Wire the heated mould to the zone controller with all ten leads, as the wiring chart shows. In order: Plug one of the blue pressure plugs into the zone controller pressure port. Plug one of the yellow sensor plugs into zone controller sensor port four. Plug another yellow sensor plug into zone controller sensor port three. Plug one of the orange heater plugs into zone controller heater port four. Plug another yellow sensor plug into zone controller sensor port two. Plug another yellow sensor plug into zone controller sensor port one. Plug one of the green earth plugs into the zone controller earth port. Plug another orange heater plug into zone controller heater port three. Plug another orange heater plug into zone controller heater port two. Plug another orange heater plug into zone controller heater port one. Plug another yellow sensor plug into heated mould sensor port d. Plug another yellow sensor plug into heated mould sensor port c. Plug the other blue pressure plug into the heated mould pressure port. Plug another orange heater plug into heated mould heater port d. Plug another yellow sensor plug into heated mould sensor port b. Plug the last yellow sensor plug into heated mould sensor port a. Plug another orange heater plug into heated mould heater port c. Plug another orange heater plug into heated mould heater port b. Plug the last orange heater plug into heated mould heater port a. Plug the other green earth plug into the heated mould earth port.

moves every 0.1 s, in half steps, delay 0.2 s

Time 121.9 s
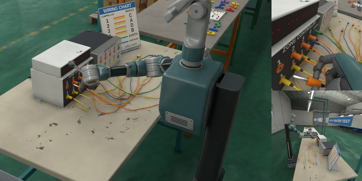C532 R447749636464591519541498591003t520534606i518558608m507545562r490542556l478541551e533707628

R490512505
hold
R501500496500500500500i497486490
hold
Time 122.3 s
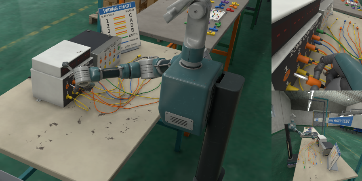C532 R444752638465591520544497590003t520534606i526558609m507545562r490543556l478541551e531707626

R500498497
hold
hold
hold
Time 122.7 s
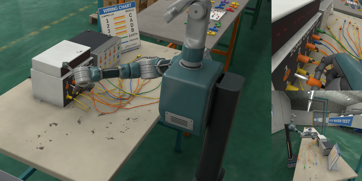C532 R444752638465591520544497590003t520534606i522558608m507545562r490543556l478541551e530707626

R499500499498502496500
R496500499495504490500
R494500498494506486500
R496502496494506486500
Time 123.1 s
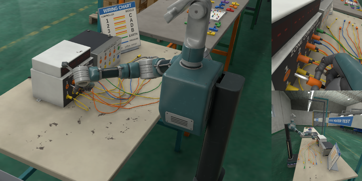C532 R444752638468593519545497589003t520534606i522558608m507545562r490543556l478541551e529707625

R496502496495506488500
R494500498495506488500
R496500499494506486500
R494500498494506489500t503513493i499486491
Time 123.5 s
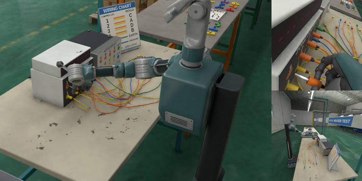C532 R443753638479596516549496587003t520534606i522558608m507545562r490543556l478541551e523705621

R493498499497504495500
R492498501
R492498503i501487493
R492496503
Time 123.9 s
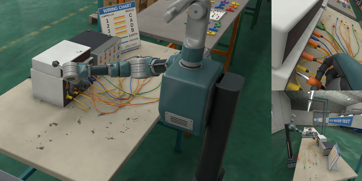C532 R441753638484598513551497586003t521534606i519558608m507545562r490543556l478541551e519704619

R493496502
hold
hold
hold
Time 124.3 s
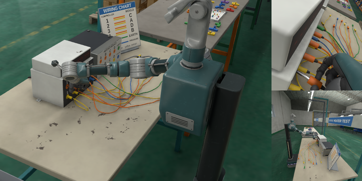C532 R441753639484598513551497586003t521534606i520558608m507545562r490543556l478541551e518703618

R494496500
R500496497
R511498491
R516500491500498503500
R515498492505496507500
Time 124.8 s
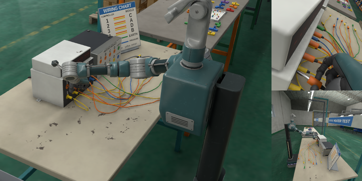C532 R441753638484598513551497586003t521534606i520558608m507545562r490543556l478541551e519704618

R512494495508492515500t501512494i501486491
R512492495511490523500e541508529
R512494495513490522500
R508494494509492516500i503488493
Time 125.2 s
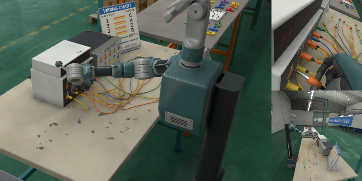C532 R443752638473595517547497588003t522534606i518558608m507545562r490543556l478541551e526706623

R504498496505496510500
R501498496t500512494i501487491
Rt500513494i496485489
hold
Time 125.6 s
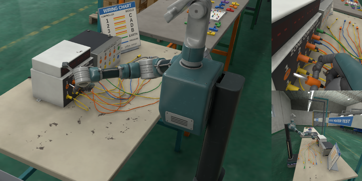C532 R444752638465591521544497590003t521533606i525558608m507545562r490543556l478541551e530707625

Ri501487492
R501498499
hold
hold
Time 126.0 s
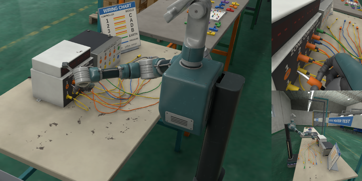C532 R444752638465591521544497590003t521534606i520558608m507545562r490543556l478541551e530707625

hold
R499500499498496493500
R494500500495494488500
R492500501494494486500
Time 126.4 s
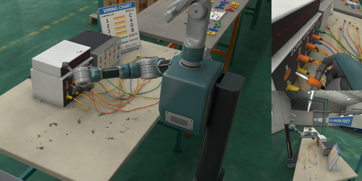C532 R444752638466592520543496590003t520534606i521558608m507545562r490543556l478541551e530707625

R493500499493494483500
R494500498493494483500
R494500500494494486500
R493500502497496492500
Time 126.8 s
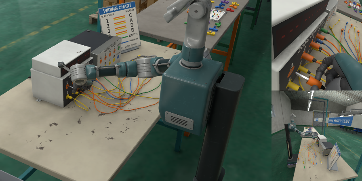C532 R442752638477596513538496592003t520534606i521558608m507545562r490543556l478541551e526705624

R492500503
R490498502
R492498503
R494496500
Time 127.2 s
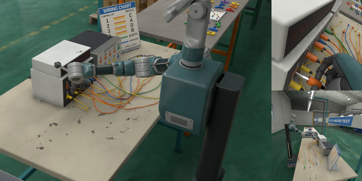C532 R441753639480597511537497593003t520534606i521558608m507545562r490543556l478541551e524704623

R497498497
hold
hold
hold
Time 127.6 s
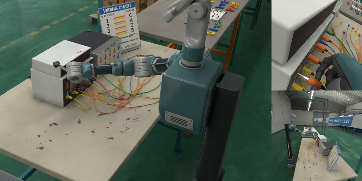C532 R440753640480597511537497593003t520534606i521558608m507545562r490543556l478541551e523704622

hold
R497498497t502519490i502481486m500500501
R494498498t502523487i503478483
R487498502t502524486i504477482
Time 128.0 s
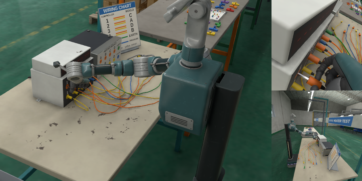C532 R439753640480597511537497593003t521534606i520558608m507545563r490543556l478541551e523704622

R483498507i505477483
R481498507m500500499
R476498506
R472498502
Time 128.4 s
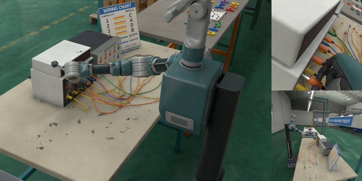C532 R437753641480597511537497593002t520534606i518558608m507545563r490543556l478541551e520703620

R467500501
R467500501
R469500502
R473500500t503523485
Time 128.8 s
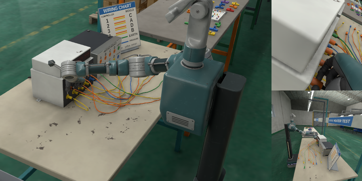C532 R433753642481597512538496593002t518535605i518559608m507545562r490543556l478541551e516701617

hold
R485500502
R495500506
hold
